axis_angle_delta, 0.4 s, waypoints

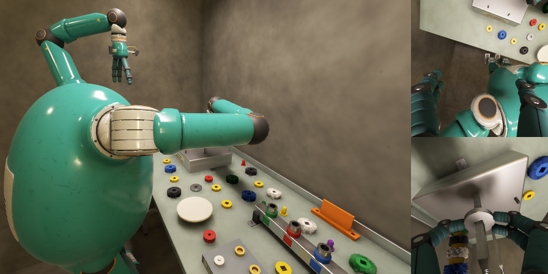R 498 52 134, 17 43 -89, -87 49 8, 41, tips 0 -31 130, 12 28 130, -12 27 130. L 189 265 427, 0 0 -100, 0 -100 0, 126, tips 0 75 145, 12 -74 147, -12 -74 147. Base. Camera -141 -648 489, 64 70 -33, 75 -66 3

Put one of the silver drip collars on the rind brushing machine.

right position: 0.1 -0.1 -4.3; rotation: 0.35 0.24 -0.90 0.2; gripper: 2.7; thumb: 0.0 1.3 -0.4; index: 0.0 -1.3 -0.5; middle: 0.0 -1.2 -0.5
left position: 0.0 0.1 0.1; rotation: 0.76 -0.64 -0.05 0.3
base: -0.1 0.0 0.0
